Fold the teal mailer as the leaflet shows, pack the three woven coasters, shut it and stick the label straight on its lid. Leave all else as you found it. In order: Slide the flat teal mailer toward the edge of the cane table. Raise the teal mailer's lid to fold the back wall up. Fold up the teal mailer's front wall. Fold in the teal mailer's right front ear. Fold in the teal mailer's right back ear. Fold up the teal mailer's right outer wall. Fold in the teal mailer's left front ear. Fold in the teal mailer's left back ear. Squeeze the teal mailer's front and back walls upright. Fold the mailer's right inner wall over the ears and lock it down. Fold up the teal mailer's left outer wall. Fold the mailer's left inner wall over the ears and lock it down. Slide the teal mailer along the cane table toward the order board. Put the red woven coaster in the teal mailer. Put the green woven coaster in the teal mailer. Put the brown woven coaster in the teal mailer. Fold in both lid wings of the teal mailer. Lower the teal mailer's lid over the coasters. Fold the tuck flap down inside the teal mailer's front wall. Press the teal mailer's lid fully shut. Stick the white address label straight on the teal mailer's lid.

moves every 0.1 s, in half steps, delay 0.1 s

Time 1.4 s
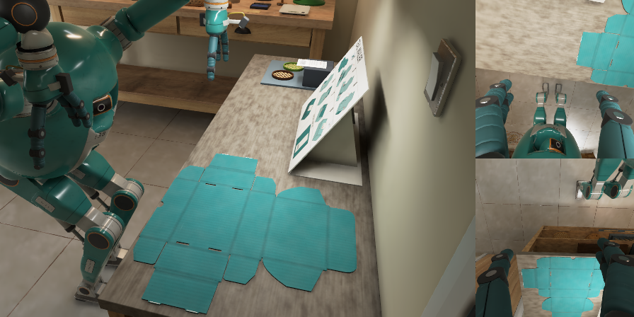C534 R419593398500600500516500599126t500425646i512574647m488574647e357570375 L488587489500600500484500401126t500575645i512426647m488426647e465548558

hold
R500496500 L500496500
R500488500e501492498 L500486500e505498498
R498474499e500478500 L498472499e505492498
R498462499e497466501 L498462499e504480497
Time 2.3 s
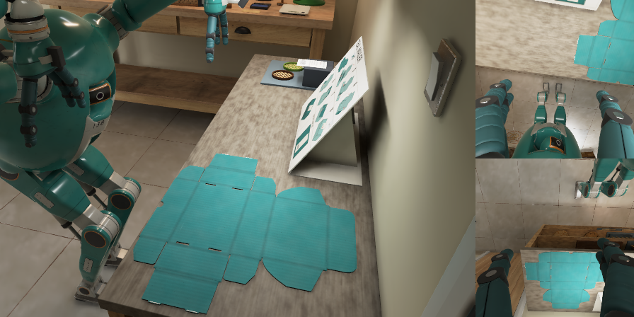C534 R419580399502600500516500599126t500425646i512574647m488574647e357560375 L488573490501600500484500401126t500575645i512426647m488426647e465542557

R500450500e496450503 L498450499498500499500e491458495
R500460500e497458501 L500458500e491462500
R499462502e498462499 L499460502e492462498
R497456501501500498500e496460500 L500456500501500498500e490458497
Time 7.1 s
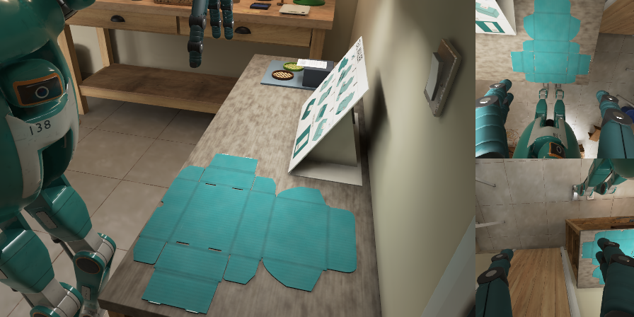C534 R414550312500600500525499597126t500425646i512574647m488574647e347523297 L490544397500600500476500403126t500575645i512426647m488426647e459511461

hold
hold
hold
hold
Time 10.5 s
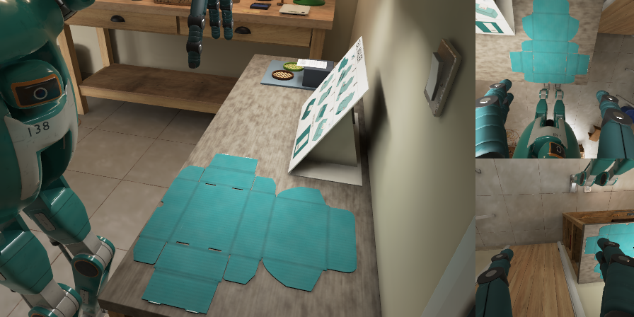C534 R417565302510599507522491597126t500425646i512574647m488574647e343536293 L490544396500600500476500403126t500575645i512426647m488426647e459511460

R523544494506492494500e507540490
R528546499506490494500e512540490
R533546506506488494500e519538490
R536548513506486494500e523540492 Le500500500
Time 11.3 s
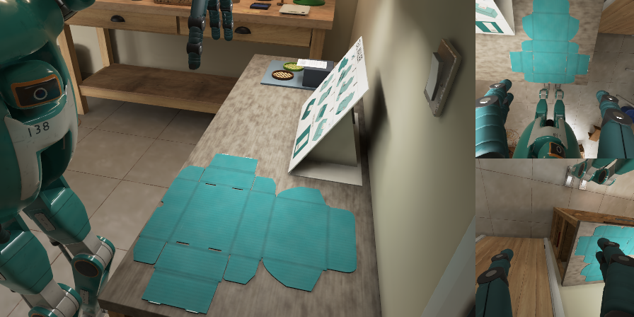C534 R432584307515597517503482598126t500425646i512574647m488574647e351551290 L490544396500600500476500403126t500575645i512426647m488426647e459512460

R554548547501476494500
R556542553501474494500e556528501
R556538557501472494500e557522503
R555536563499470493500e561516505
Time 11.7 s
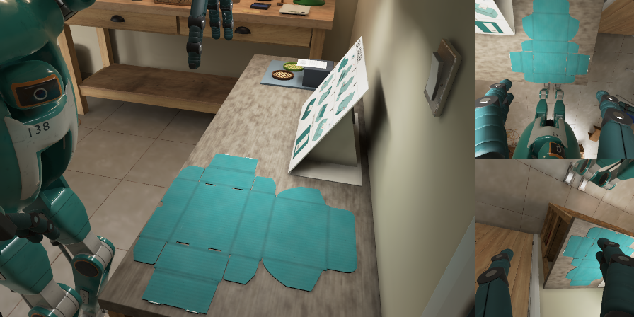C534 R445595319516596522481481596126t500425646i512574647m488574647e365558290 L490544396500600500476500403126t500575645i512426647m488426647e459511460

R553532567497468494500e564510507
R551530570495468493500e565504510
R546524570493468492500e566496513
R542522570492468494500e565492514
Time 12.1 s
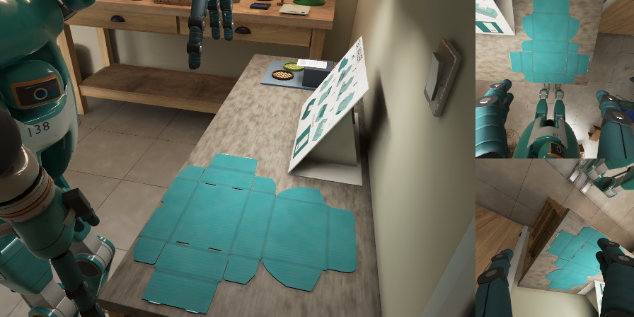C534 R455601332515596522460486591126t500425646i512574647m488574647e376560291 L490544396500600500476500403126t500575645i512426647m488426647e459511460

R537520570489466494500e568488518
R536514565488466493500e562480520
R530516562488466493500e560478523
R526514557487468495500e556474523
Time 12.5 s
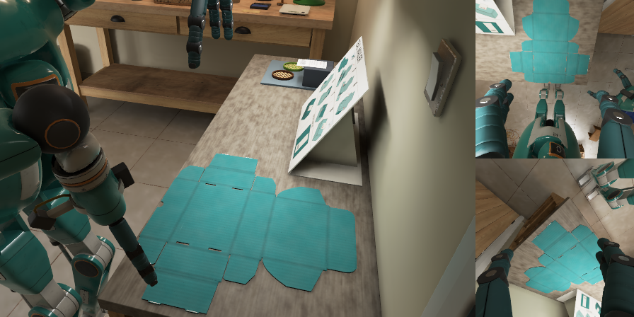C534 R463605348514598517436496576126t500425646i512574647m488574647e393556296 L490544397500600500476500403126t500575645i512426647m488426647e459511460

R522512553485470494500e555470525
R520510547485470494500e550466525
R517510541483472493500e546466525
R514506533483474493500e540464526
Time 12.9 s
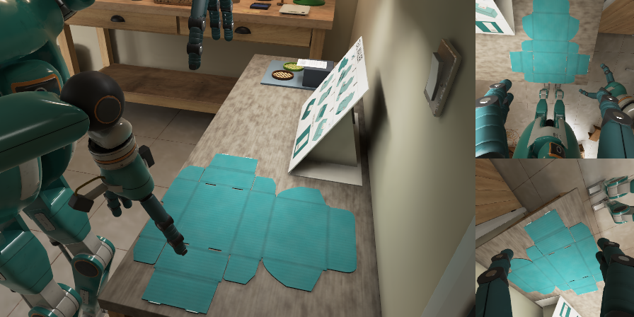C534 R468607357515598510422506562126t500425646i512574647m488574647e402551300 L490544396500600500476500403126t500575645i512426647m488426647e459512460

R512506529482474495500e536464526
R513504523484476496500e533462527
R509504516484480496500e528464524
R510504512484482496500e524468522
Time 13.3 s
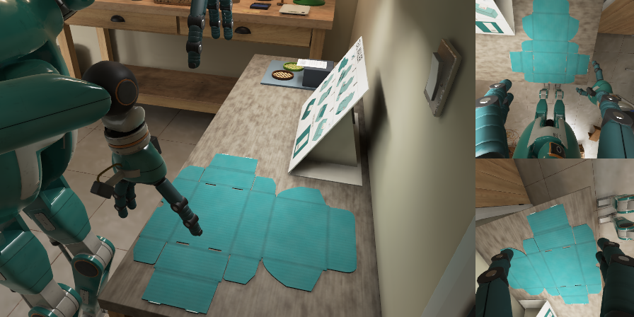C534 R470609362517598500412516545126t500425646i512574647m488574647e410543306 L490544397500600500476500403126t500575645i512426647m488426647e459511460

R509500509486482497500e520468522
R508500506486484497500e518470521
R505500503488486498500e514474516
R504500502489490499500e512478516
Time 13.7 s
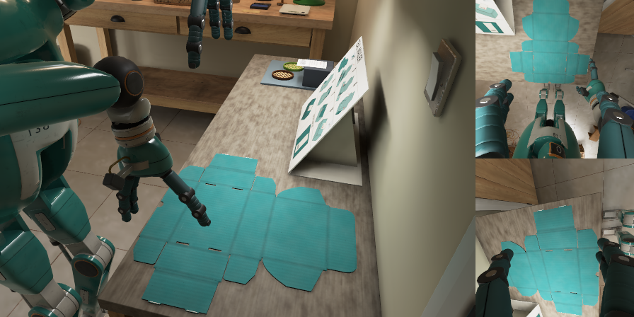C534 R472609364521597491408522532126t500425646i512574647m488574647e415536311 L490544397500600500476500403126t500575645i512426647m488426647e459511460

R504498500490492497500
R504498500492492498500e506482510
R503502499496494500500
R503498499496496498500
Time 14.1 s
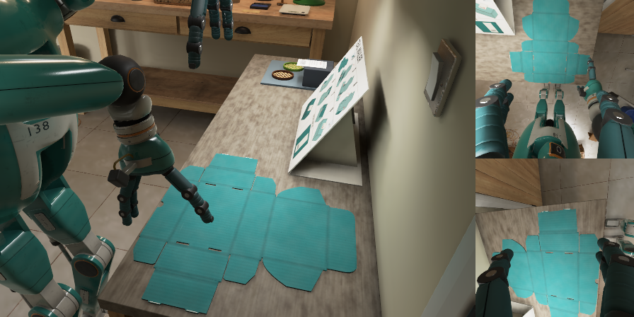C534 R473609363522596486406525524126t500425646i512574647m488574647e417532313 L490544396500600500476500403126t500575645i512426647m488426647e459511460

hold
hold
R540504489498502499500t500503500i500497500m500497500 L512526516497484496500t500497500i500503500m500503500
R578506478496502498500t500512500i500489500m500489500e527508526 L524552531497468494500t500488500i500512500m500512500
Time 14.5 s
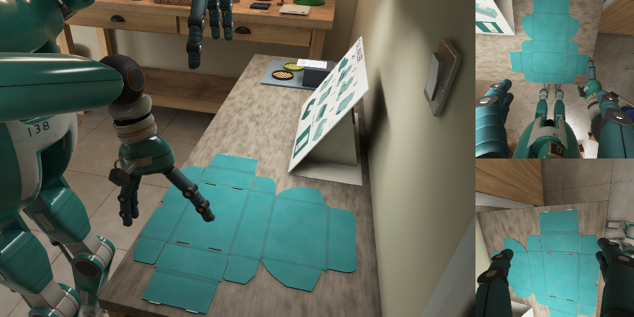C534 R476608362524596485406527523126t500426646i512573647m488573647e418532315 L490546397502600499480499402126t500574646i512427647m488427647e460512462

R595510476496502498500i500488500m500488500e533512531 L532566542495462493500t500488500i500512500m500512500
R597506475495502497500t500510499i500489499m500489499e534514534 L532562542496462491500t500490500i500511500m500511500
R594510473495502497500t500507499i500490499m500490499e537520538 L529564538496462491500t500493500i500511500m500511500
R586508476496502495500t500506500i500489500m500489500 L529562536493464492500t500494500i500511500m500511500
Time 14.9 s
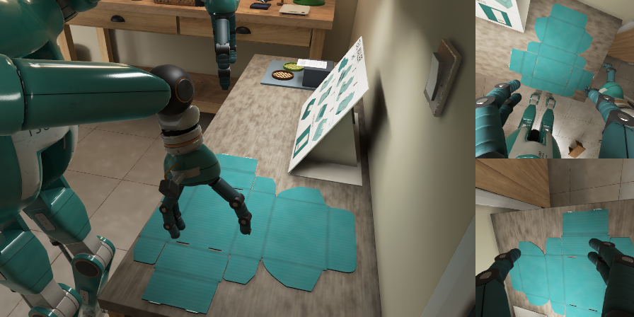C534 R497610357524595481407529523101t500440645i512558647m488558647e426535322 L497559406508600497508497400101t500560646i512442647m488442647e466518476

R554506484t500506500i500488500m500488500 L529562538495464493500t500495500i500511500m500511500
Rt500506500i500489500m500489500 L528562540496462491500t500494499i500511498m500511498
Rt500508500i500495500m500495500 L528560537496462491500t500493500i500504500m500504500
Rt500508500i500496500m500496500 L528560537496464491500t500492500i500504499m500504499
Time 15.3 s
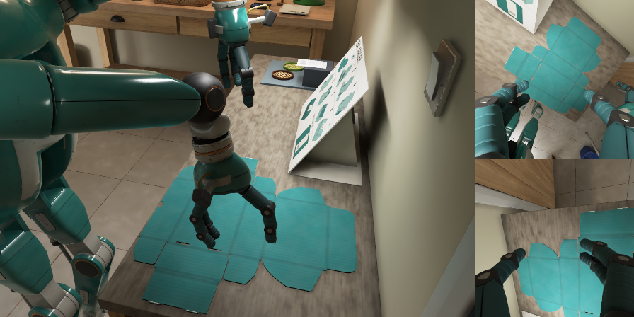C534 R504611354526595480408530523083t500446645i512546646m488546646e429537325 L503571413515599496532492405082t500554646i512454646m488454646e468522484

R498500499498500499500t500509500 L529562538495462493500t500491498
R500500500t500503500i500493500m500493500 L529564538495462493500t500497500i500508499m500508499
Rt500499500i500499500m500499500 L530562537496464491500i500501499m500501499
Rt500499500i500499500m500499500 L529562538496464491500t500500501i500501500m500501500
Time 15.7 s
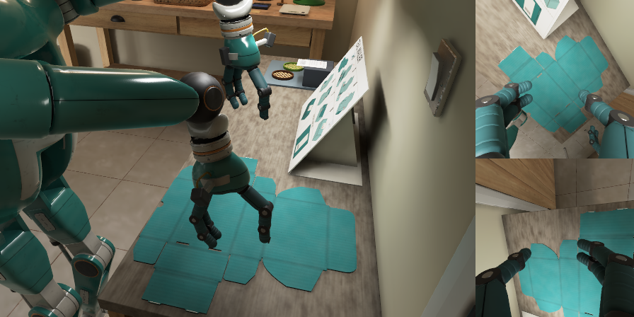C534 R503611354526594479408531523071t500454646i512541647m488541647e429537325 L510585421521598498556486418070t500547645i512459645m488459645e469527491

Rt500503500i500502500m500502500 L529562538496462491500t500488499i500507499m500507499
L529562538496462491500t500497499i500499500m500499500
L530562537494462490500
Rt500501500 L529562536496464491500t500504499
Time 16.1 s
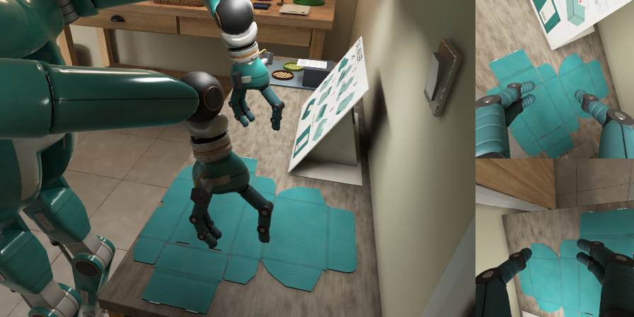C534 R503611354526594479408531523070t500455646i512542647m488542647e429537325 L517598429528596501575479438063t500541645i512461645m488461645e470533496

L527558535495466493500
L524550531495468493500e502520505
L517534523498478495500i500499500m500499500
L509516509499490497500
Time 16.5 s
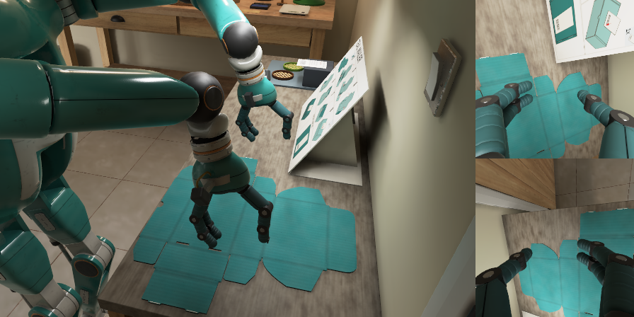C534 R503611354526594479408531523070t500456646i512543647m488543647e429537325 L522609436533594506587472459069t500544644i512458645m488458645e471539499

hold
L500502500
hold
hold
R510532485498500499500 L515532510505504498500
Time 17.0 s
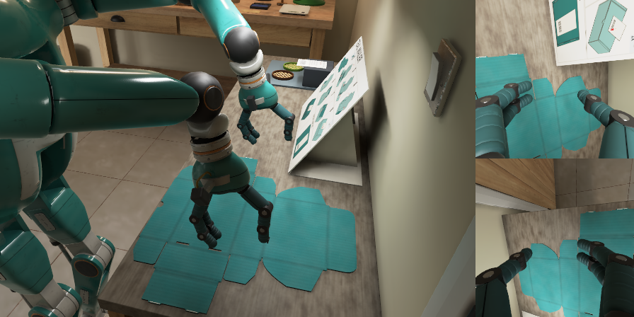C534 R503611354526594479408531523070t500456646i512543647m488543647e429537326 L523611437533594506588472461070t500544644i512457645m488457645e471540499

R521564470496500498500 L530564521508510498500
R523584465494502499500 L533582522511512497500
R521580470492502498500 L531576519511512497500
R512578482 L520576513511510497500
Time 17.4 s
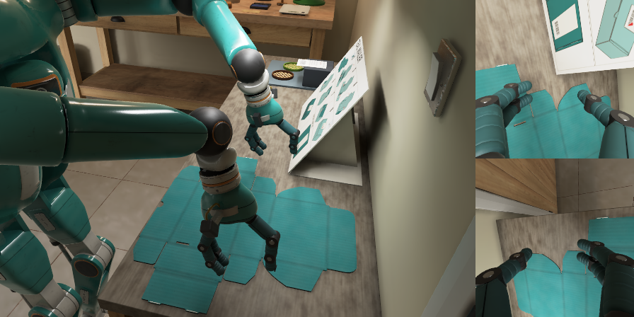C534 R508626348527593475408532523070t500456646i512543647m488543647e431546328 L530626441535593510584474452070t500544644i512457645m488457645e472548496

R506572492495500497500 L511572506508510498500
R504550497 L504550500
R501524498 L502524501503502499500
R501506498 L502506501
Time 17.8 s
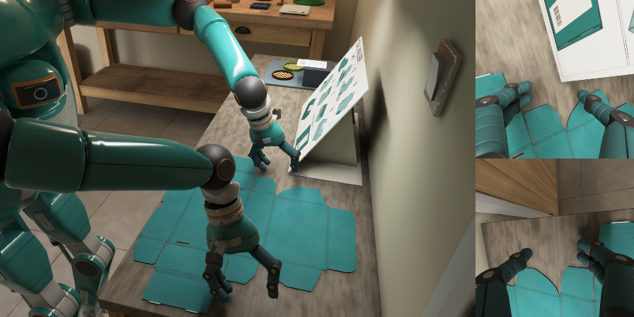C534 R509637346528592473408534522070t500456646i512543647m488543647e432552330 L531637442537592512581475447070t500544644i512457645m488457645e472555493

hold
hold
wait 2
R500502500 L500502500
L500504500
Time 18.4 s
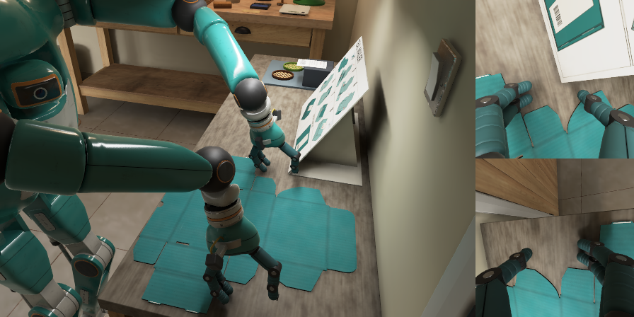C534 R509637346528592473408534522070t500456646i512543647m488543647e432553330 L531637442537592513581475447070t500544644i512457645m488457645e472555493

R500504500
R498506499 L499506502
R499506497
R498506499
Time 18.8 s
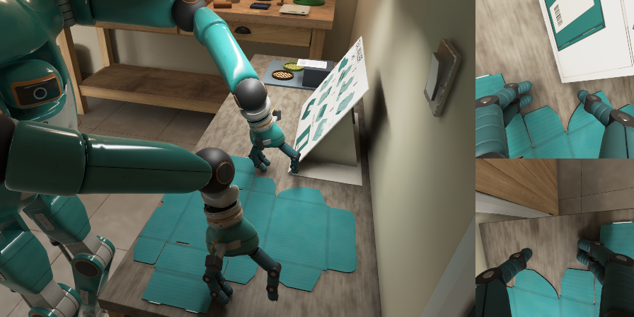C534 R509638346528592473409534522070t500456646i512543647m488542646e432553330 L531637442537592513581475447069t500544644i512457645m488458645e472555492

R491506500 L492504502m500498501
R480504503 L481504506
R475504505m500504501 L474504506m500496501
R472502505m500506501 L471504507m500494501
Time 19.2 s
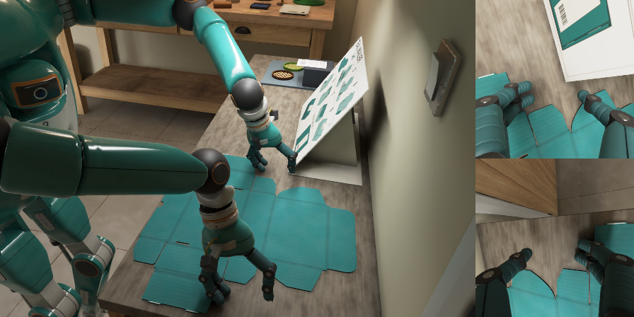C534 R506638347528592473408534522068t500456646i512543647m488539646e432553329 L529638443537592513581475447068t500544644i512457645m488461645e472555494

R467502503m500507501 L464504503m500493501
R462502500497500501500m500508501 L454504501500502500500m500492501
R457504500m500509501 L450506500m500491501
R457502500 L447508501m500491501
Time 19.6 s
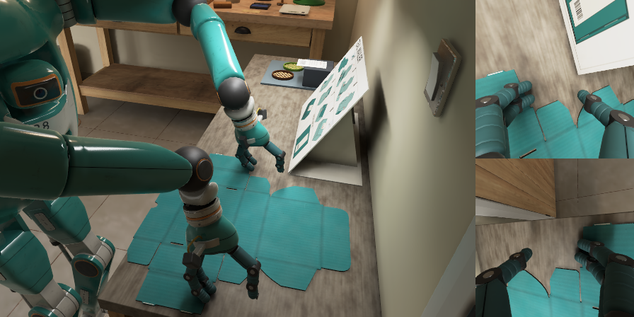C534 R499638347528592472408534522068t500456646i512543647m488539647e429551325 L521637443537592512580475446068t500544644i512457645m488461645e471553498

R457502500500502500500m500510500 L447508501m500490501
R455504499m500510500 L445508500500500500500m500489501
R455504499 L447508501m500488501
R455504499m500509500 L450508500
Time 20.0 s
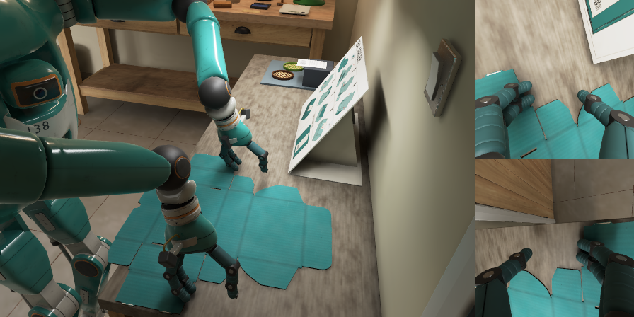C534 R490638347528592472409534523069t500456646i512543647m488542647e425549320 L511637443538592512580474446068t500544644i512457645m488461645e471552501

R457502500m500509500 L466508500m500487500
R460502499m500509500 Lm500486500
R473504499
L496506503m500486500
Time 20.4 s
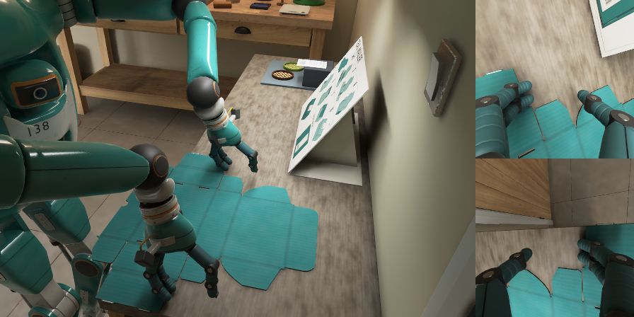C534 R482638348528592473409534523071t500456646i512543647m488544647e422548316 L505637443537592512580475446069t500544644i512457645m488459645e470552502

hold
Rm500506500 Lm500486500
Lm500487501
hold
R498502499 L498506504
R505490498m500505500 L505494503
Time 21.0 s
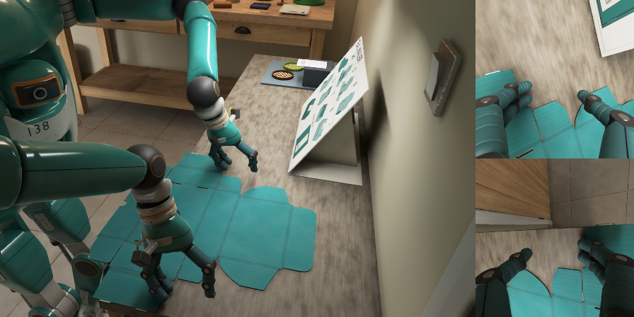C534 R481638348527592473409534523071t500456646i512543647m488544647e421548315 L505637443537592512580475446070t500544644i512457645m488456645e470552502

R509474500 L514478499500502500500t500497496i500504494m500499495
R495458522503500499500m500499500 L529456493498512508500t500492491i500511485m500513487
R470454547506498501500m500496500 L542444484497524519500t500490486i500508489m500515490
R451470571508496502500m500495500 L563466472497530523500t500497494i500503493m500508493
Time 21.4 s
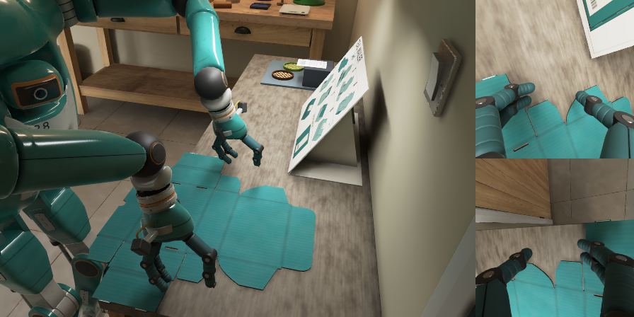C534 R480630352527593475409533523072t500456646i512543647m488547647e421544315 L511629441532594508577480439054t500537636i512467634m488463636e470548503

R443492581508496502500 L576498464496528525500t500500498i500501497m500505495
R447504578508498502500e517502518 L577514462495526522500t500501501
R453504570508498502500e518502521 L573514464495524518500t500499498
R456502565506498501500m500499500e518506521 L563518472497520514500t500497498i500501499
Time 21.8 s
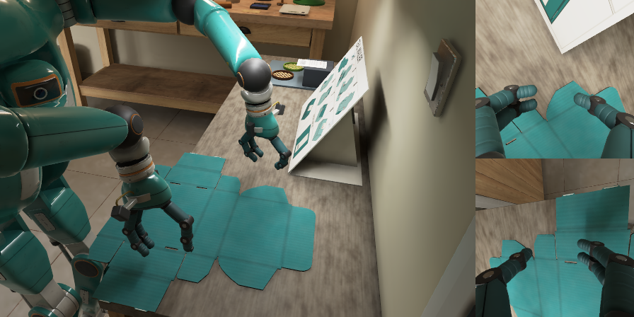C534 R468629369527594481408531523070t500456646i512543647m488544647e424544318 L526630433516599500566490426050t500536633i512468631m488468631e472553490

R455504562506498501500e518510521 L548530478499516511500t500495500i500503499m500503499
R457504559508498502500 L539540482499512506500t500499498i500499500m500500499
R456502565508496502500 L531542489500508504500t500500498m500499500
R449502575508496502500 L515534497
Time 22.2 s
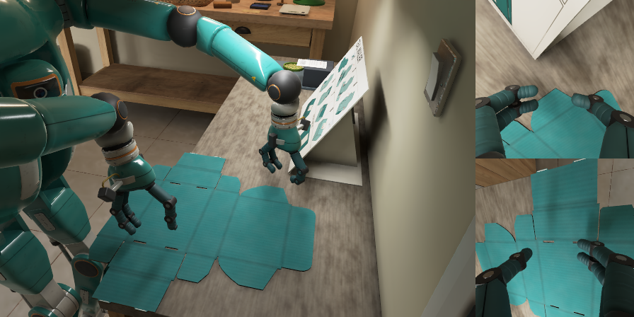C534 R459630383527595486407529523070t500456646i512543647m488543647e428546323 L534637429509600498560493420047t500533630i512469630m488469630e470562472

R446512580508498502500 L503526499
R452538568508498502500 L500524504
R467550548508498502500e516544529 L498520504
R484538521505498503500e508526515 L500510500500500500500
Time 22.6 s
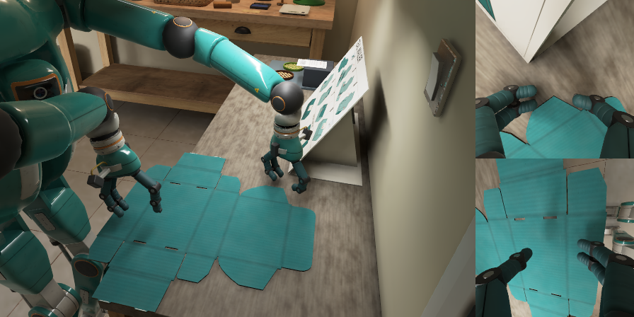C534 R449636397526596492406527523070t500456646i512543647m488543647e433554331 L534642429509600498559493420048t500533630i512468630m488468631e469565470

R497520505 L501502498
R500514500
R500512500
R501514498
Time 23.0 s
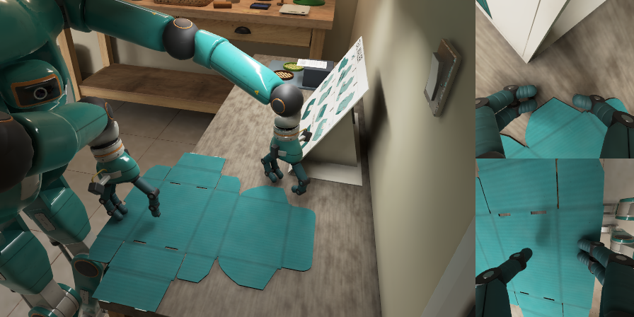C534 R449639398525597493406526522070t500456646i512543647m488543646e433556332 L535642429509600498559493420048t500533630i512468630m488468631e469566470

R501514498
hold
hold
hold
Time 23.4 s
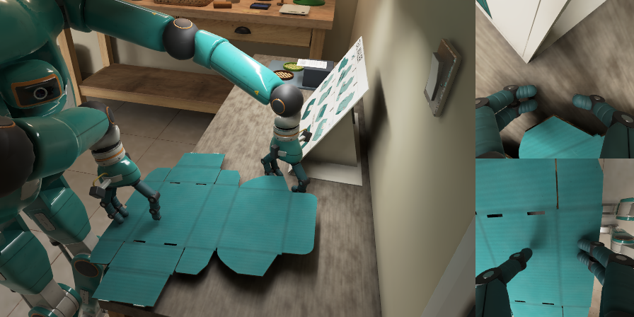C534 R449641398525597493406526522070t500456646i512543647m488543646e433558332 L535642429509600498559493420048t500533630i512468630m488468631e469566470

R500504500
R500508500 L499500502
L492500502
L483500507
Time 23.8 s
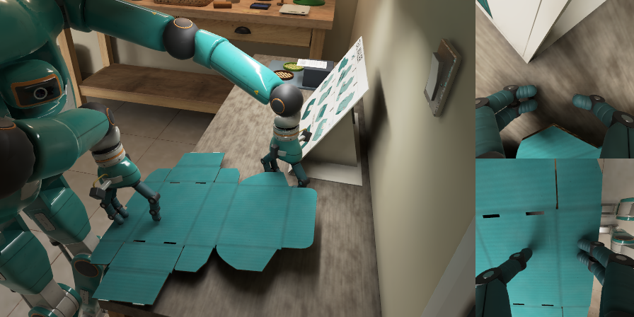C534 R449642398525597493406526522070t500456646i512543647m488543646e433558332 L534642429509600498559493420048t500533630i512468630m488468631e469565470

L478498507
L476498507
R500502500 L477500506
R500500500 L478500507
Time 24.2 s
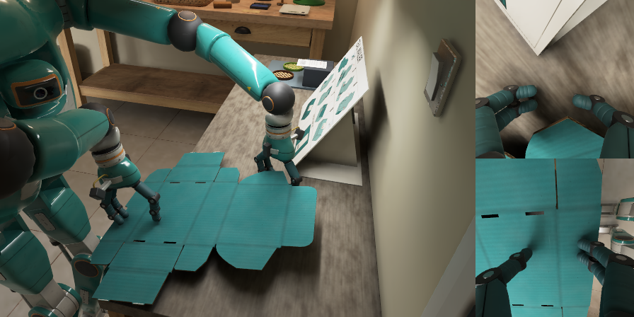C534 R449642398525597493406526522070t500456646i512543647m488543646e433558332 L530642430509600498559493420048t500533630i512468630m488468631e471563478

R500492500 L486500504
R500484500 L495500502
R500480500
R501478494i500499500m500499500
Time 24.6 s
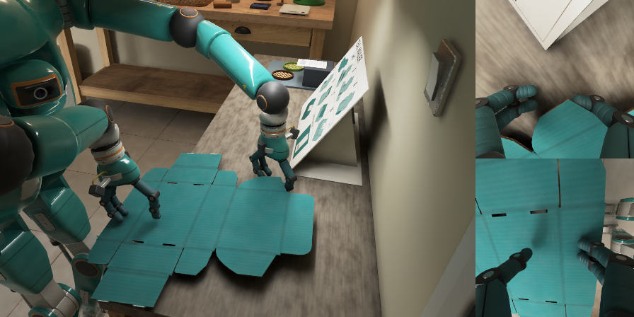C534 R449639398525597493406526522070t500456646i512543647m488543647e433557332 L527642431509600498559493420048t500533630i512468630m488468631e471562482

R506468467502500505500t500505500i500496500m500496500
R513460437504500514500t500501500i500499500m500499500
R519472410504500518500e446452423
R520494395504498518500t500499500e438464426
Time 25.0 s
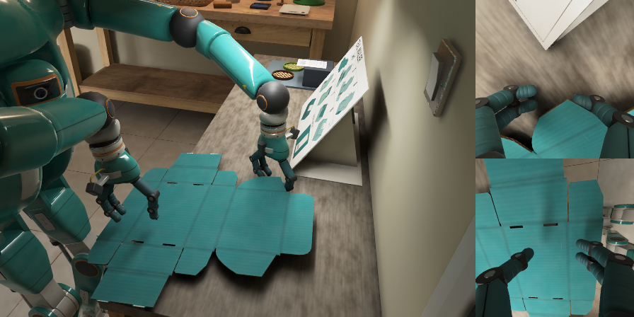C534 R451633386517598495404518523066t500458646i512541647m488541647e426549320 L527642431509600498559493420048t500533630i512468630m488468631e471562482

R523502390505498516500e437474432 L500500500
R521504389504500518500
R520504395502500517500
R518502407504500514500
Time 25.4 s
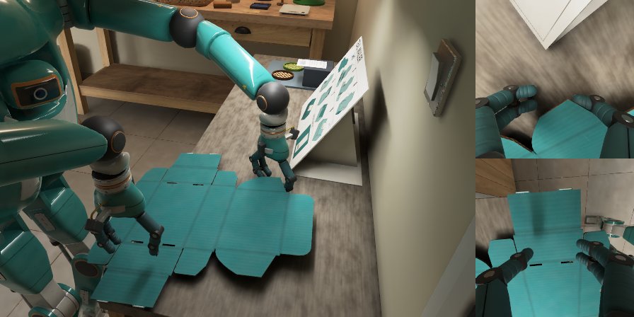C534 R455633362504600498403505523067t500457646i512541646m488541647e413545308 L527642431509600498559493420048t500533630i512468630m488468631e471562482

R512502439502500508500
R507502470500500504500
R503502490
hold
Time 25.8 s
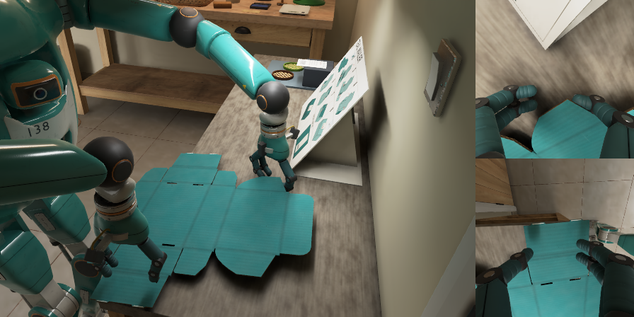C534 R457634354500600500403500523067t500457646i512541646m488541647e409544305 L527642431509600498559493420048t500533630i512468630m488468631e471562482

hold
R497502501
R497516501500498500500
R498530499
R499538497
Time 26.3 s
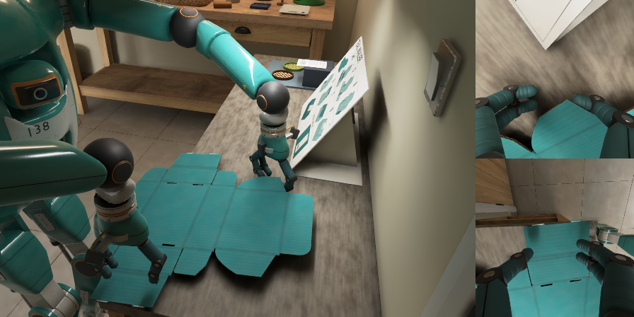C534 R456635354500600499403500523067t500457646i512541646m488541647e409545305 L527642431509600498559493420048t500533630i512468630m488468631e471562482

R498538499
R498538499500498500500
R498536499
R496536498
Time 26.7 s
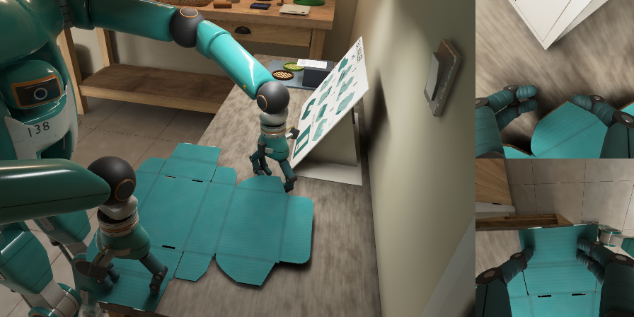C534 R456642353500600499402500522068t500458645i512543646m488542646e410549306 L527641431509600498559493420048t500533630i512468630m488468631e471562482

hold
R495532497
Ri500498502m500498502
R495530497
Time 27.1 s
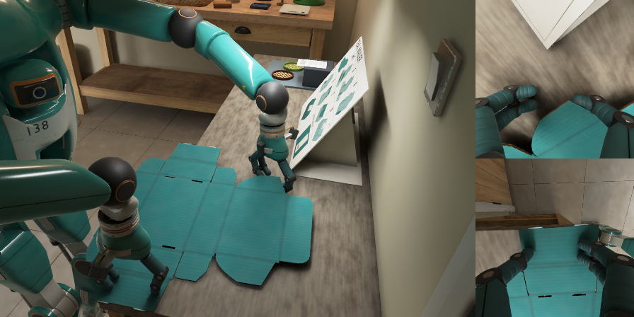C534 R456642353500600499402500522068t500458645i512543645m488543645e410549306 L527643431508600498560494420048t500534630i512468630m488468631e471563482

R496528498t500499501 Lt500499499
Ri500498502m500498502
hold
Rm500498502
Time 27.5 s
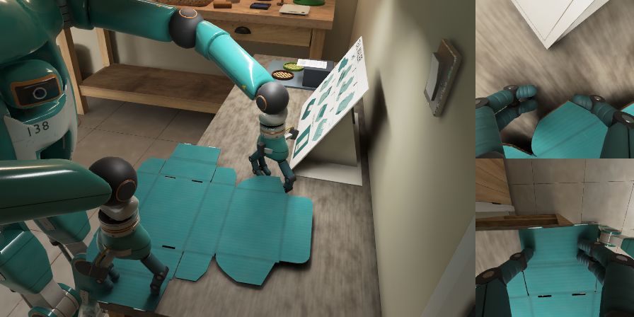C534 R456642353500600499402500522068t500458645i512542646m488542646e411549306 L527642431509600498560493420048t500533629i512468630m488468631e471563482

Ri500498502
L501498498
L493504501501500503500
Rt500499501 L485502503500500504500
Rm500498501 L480468503501500507500t500499500
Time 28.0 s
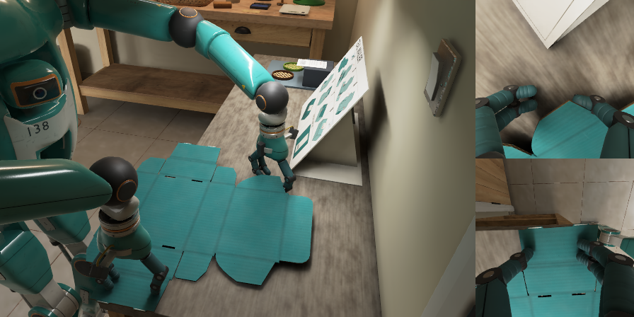C534 R456642353499600500402499521067t500458645i512542647m488542647e411549306 L526643431508600498560494420048t500534629i512468630m488468631e471562483

Ri500497501 L477428501502500510500t500499501
Rm500497501 L465410502503502511500
L452414506503502511500t500498501
L441422509502502513500
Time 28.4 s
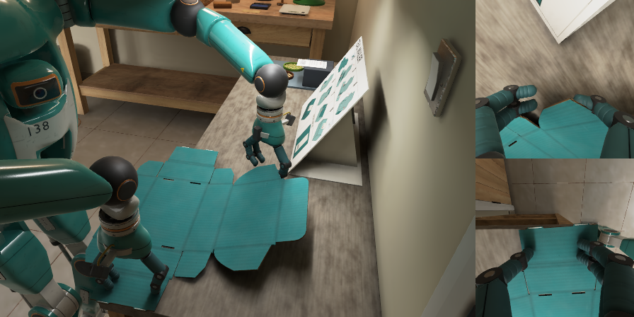C534 R456642353499600499402499520067t500458646i512542647m488542647e411549306 L521630433502600500561498421049t500535630i512468630m488468631e472555488

L432428509502502513500
Rm500497501 L424440511504502514500
L420448514503502515500t500498500
Ri500496501 L416458516503502515500
